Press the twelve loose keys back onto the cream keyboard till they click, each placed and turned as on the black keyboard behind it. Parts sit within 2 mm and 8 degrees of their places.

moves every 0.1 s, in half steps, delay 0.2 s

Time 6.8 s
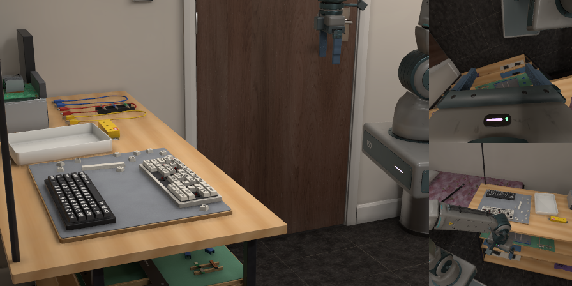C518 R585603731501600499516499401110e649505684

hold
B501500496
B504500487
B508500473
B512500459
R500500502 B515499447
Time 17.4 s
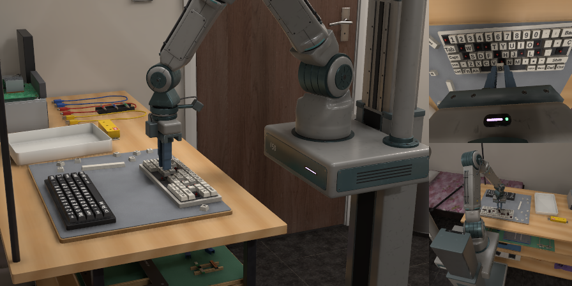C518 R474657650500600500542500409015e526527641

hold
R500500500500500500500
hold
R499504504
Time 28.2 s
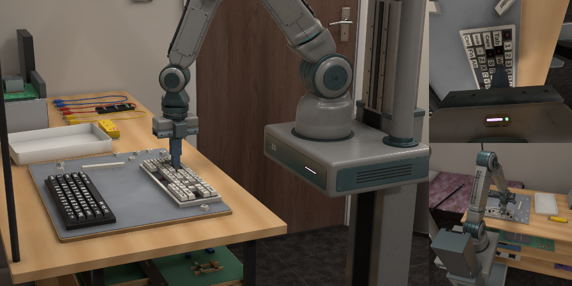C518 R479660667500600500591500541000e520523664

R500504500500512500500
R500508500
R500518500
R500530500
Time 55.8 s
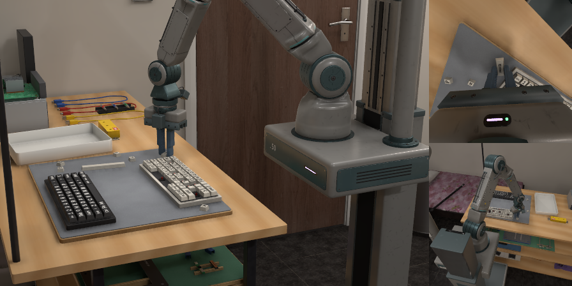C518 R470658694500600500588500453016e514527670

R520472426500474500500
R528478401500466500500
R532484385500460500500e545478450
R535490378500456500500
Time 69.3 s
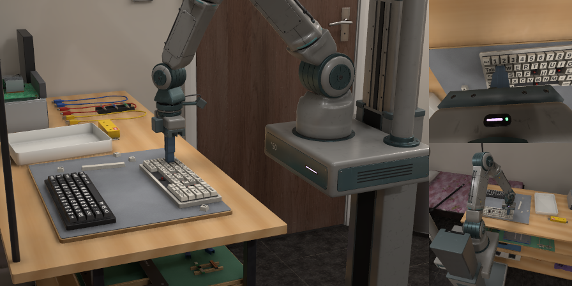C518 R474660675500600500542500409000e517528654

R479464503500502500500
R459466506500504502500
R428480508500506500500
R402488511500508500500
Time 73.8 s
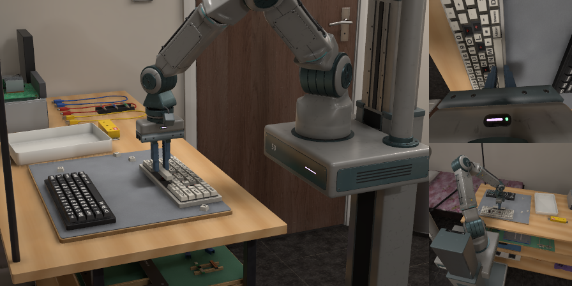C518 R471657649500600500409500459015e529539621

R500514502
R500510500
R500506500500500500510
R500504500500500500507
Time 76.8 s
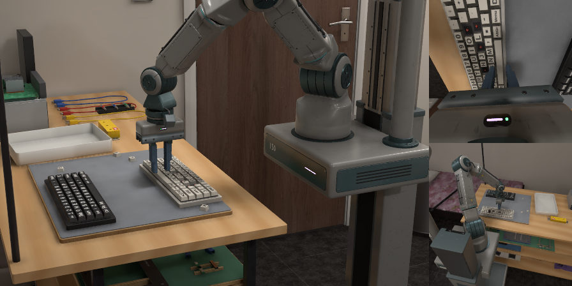C518 R467654651500600500413500451027e527538623

R389486541500442500500e428532541
R383492545500436500500e423542546
R379498544500434500500
R379502544500434500500
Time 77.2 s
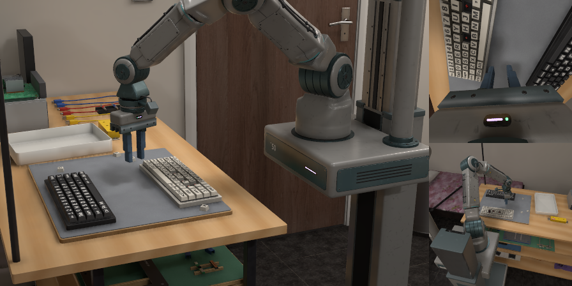C518 R444651659501600500442500419027e512545631

R379508546500434502500
R381514544500436502500
R389518541500440500500
R402522535500448500500
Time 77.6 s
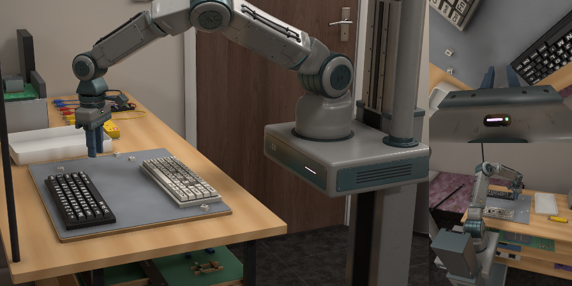C518 R420652667501600500482500402027e495559646

R428526526500462502500
R451526516500474502500
R475516505500486502500
hold
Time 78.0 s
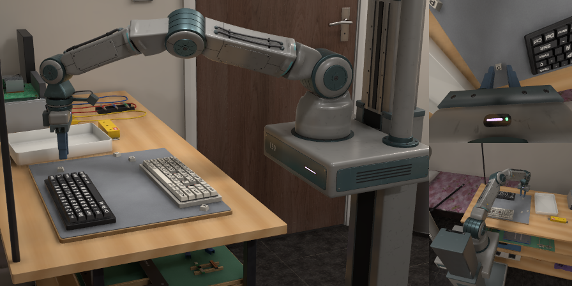C518 R401658674501600500518500402027e484576660

hold
hold
R500500500
hold
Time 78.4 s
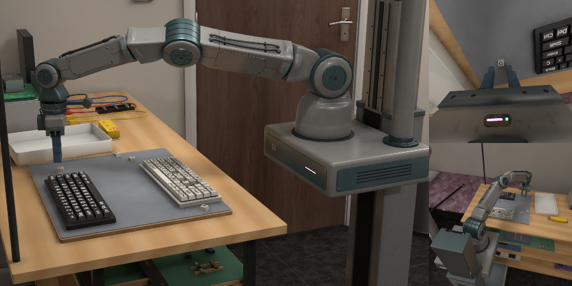C518 R400659673500600500520500402027e484578661

R500508500
R500522500500502500500
R502530500
R502528498
R500520498
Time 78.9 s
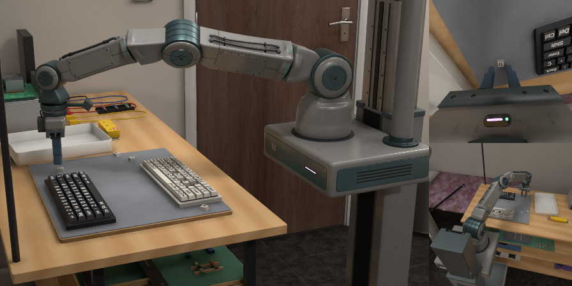C518 R400662673500600500519500402027e483579661

R500510500
R500502500500500500473
R500500500
hold
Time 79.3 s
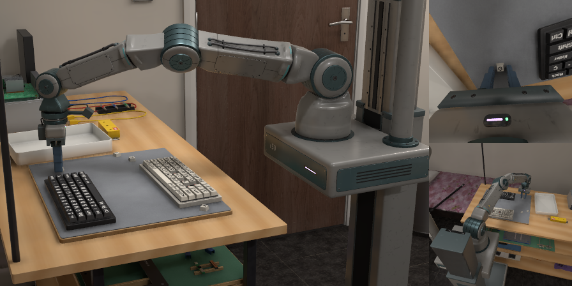C518 R400665673500600500519500402019e483581661

hold
R500492500
R500478500
R510458497e510468483
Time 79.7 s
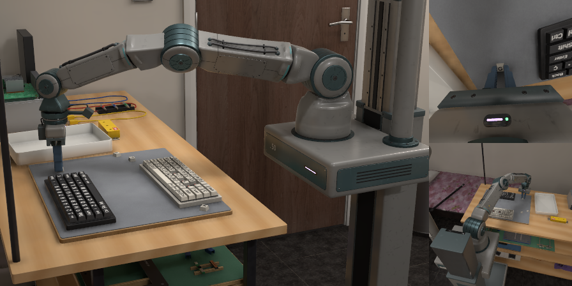C518 R400665673500600500519500402015e483581661

R527444494500498500500
R550446487500496500500
R575464480500494500500
R594478475502492500500
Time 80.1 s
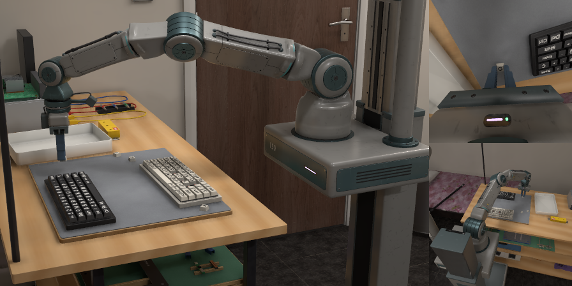C518 R408654672500600500521500402015e488568655

R607484472502490498500
R613490473500490498500
R613494473500490498500e567426467
R611498471500490498500e567436471
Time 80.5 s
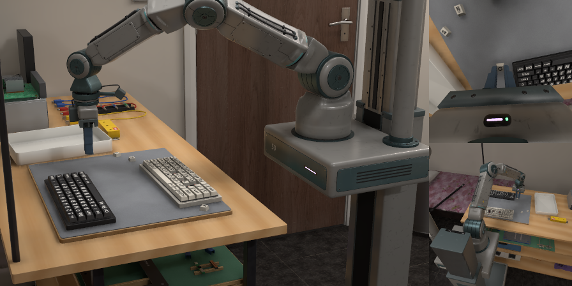C518 R428651667499600500527500404015e502548646

R611502471500490498500e565440479
R613506473500490498500e562444486
R613510471500492498500e560450492
R607514470500492500500e555458495
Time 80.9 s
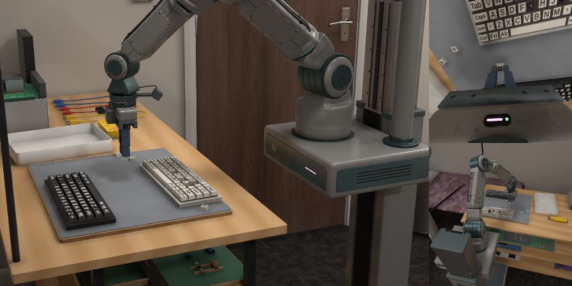C518 R456651660500600500535500406015e516534642

R596516475500492500500e547466498
R577518480500494498500e532478500
R554520485500494498500e516490498
R531516492
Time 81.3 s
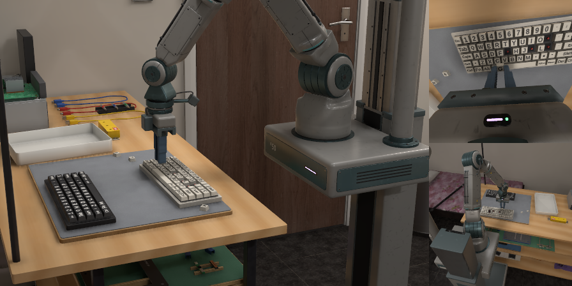C518 R475655656500600501540501408015e526526642

hold
hold
R500500500
hold
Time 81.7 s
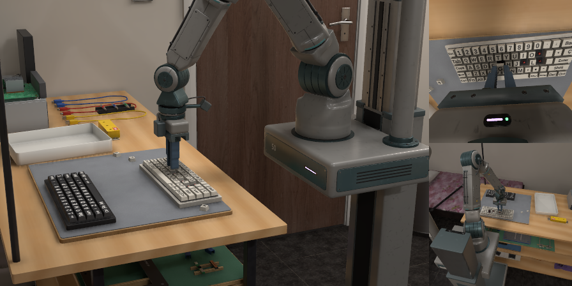C518 R478656655500600501541500409015e527526641

R500506500
R500516498
R500518498
R500514500
R500508500498500500510
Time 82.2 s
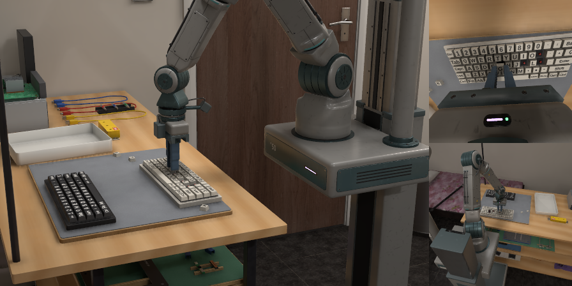C518 R478659655500600501541500409015e525527641

R500504500498498500507
hold
hold
R502498500
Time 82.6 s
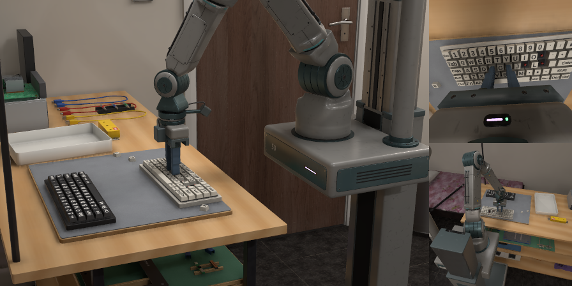C518 R478660655500600500542500409025e524528642

R504490501
R504486503
R504492503
hold
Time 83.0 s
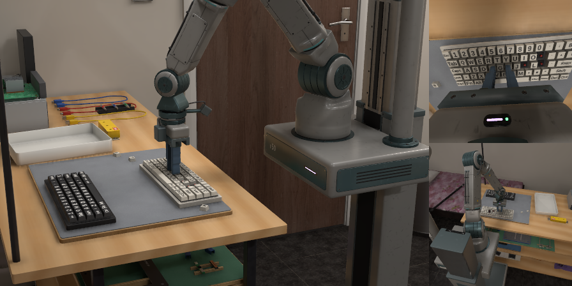C518 R478659655500600500542500409022e526526642

hold
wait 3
R500500500500500500478
hold
hold
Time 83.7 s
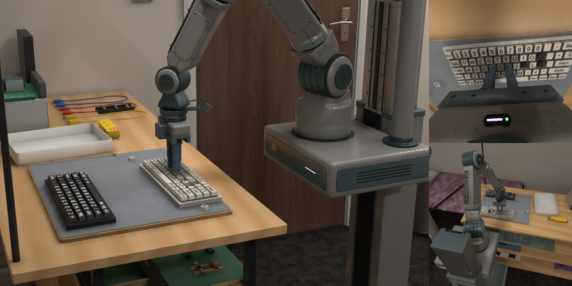C518 R479658655500600500542500409022e526526642

hold
R500506500
R500516500
R498522500
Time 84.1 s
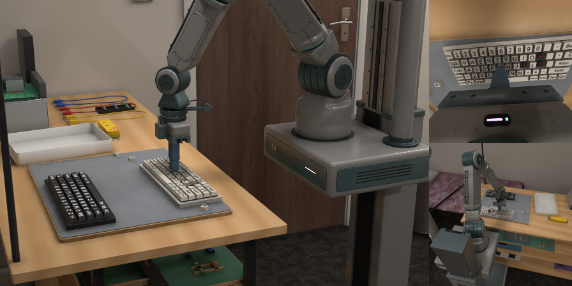C518 R479659655500600500542500409000e526527642

R500526500
R500530500
hold
R500530500
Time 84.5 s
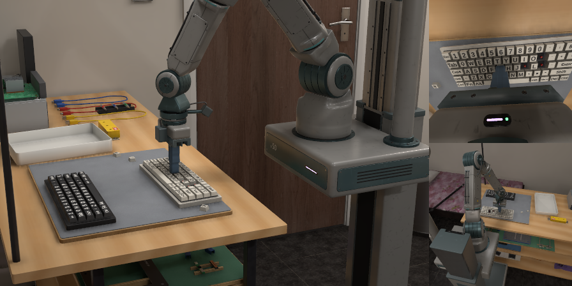C518 R479660655500600499542500409000e524527642

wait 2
R500502500
R498478502502500500527
R488464514502498500500
R476466531500494500500
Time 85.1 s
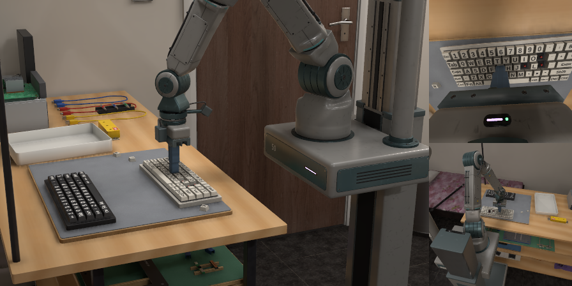C518 R478657656500600500542500409023e526527642

R455476550500490500500e481500522
R440480567500486500500e468510528
R433486578500482500500e457518536
R428492585500480500500e448524541
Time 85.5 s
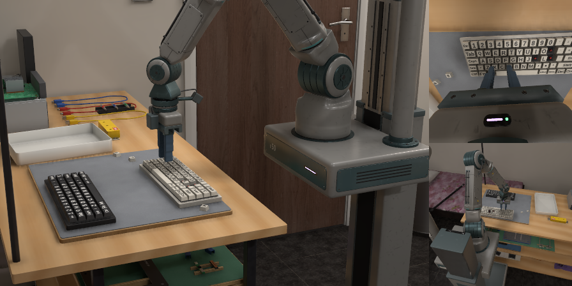C518 R469652665500600500548500413027e523526647

R426498587500480500500
R426502585500480500500
R426508587502480500500
R426512585502482500500
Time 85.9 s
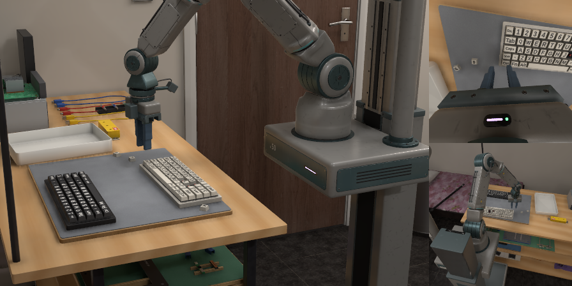C518 R451652685501600500563499422027e511532657

R431518577500482500500
R440522569500484502500e454550544
R456526553500488502500
R471524532
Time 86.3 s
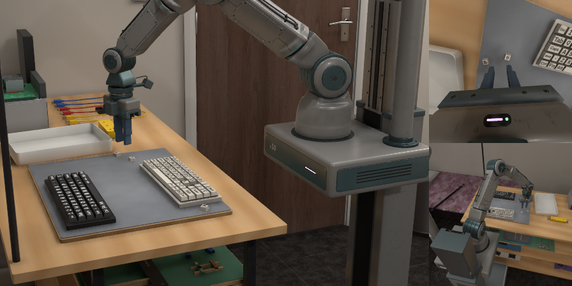C518 R436656701501600500572500431027e499543667

R486514516500498502500
hold
hold
hold
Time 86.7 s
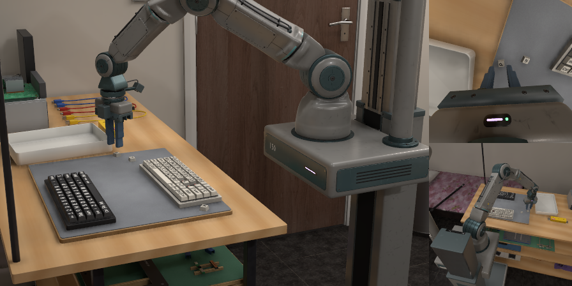C518 R433659704500600500573500432027e495547671

hold
hold
R500516498500498500500
R501530496
R500532498
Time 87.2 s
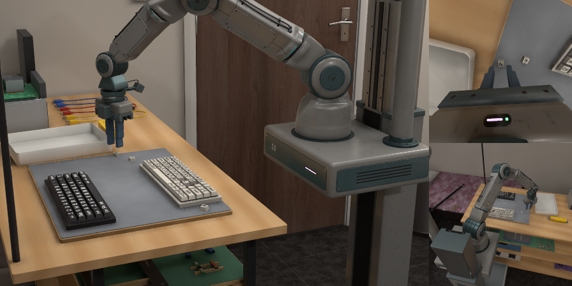C518 R433661704500600500574500433027e495548671

R500524498
R500516500
hold
R500502500
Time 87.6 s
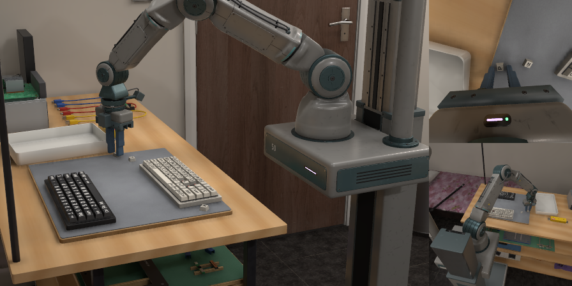C518 R433665704500600500574500433027e493551671

R500500500500500500473
hold
hold
hold
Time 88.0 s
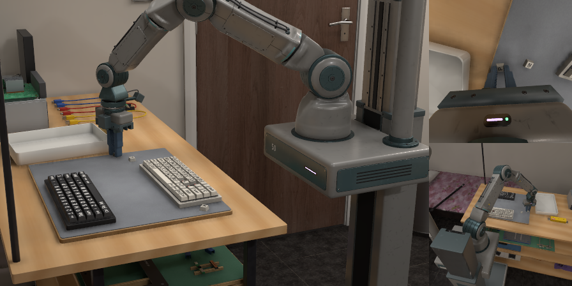C518 R433666704500600500574500433016e493551671

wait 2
R500484500
R503466496
R514448484500512500500
R529444466500528500500
R546454444500546500500e543454439
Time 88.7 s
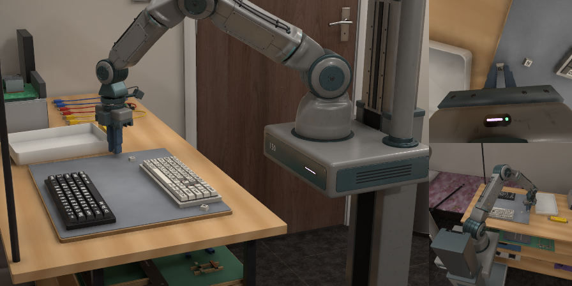C518 R434661703500600500573500432016e496546670

R563472424500562498500
R575484409500574498500
R580488404500580500500
R582492402498582500500
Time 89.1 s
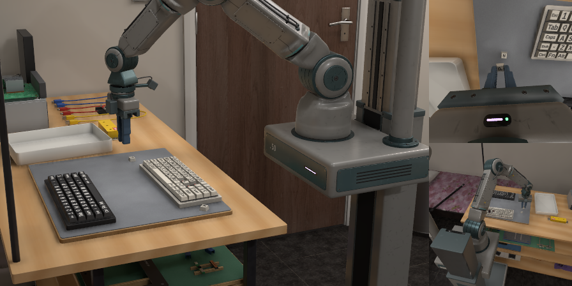C518 R445652690500600500542500409016e507537655

R582496402498582500500e567476420
R580500402500582500500e570484419
R580504402500582500500e571488423
R582508402498582500500e575492427
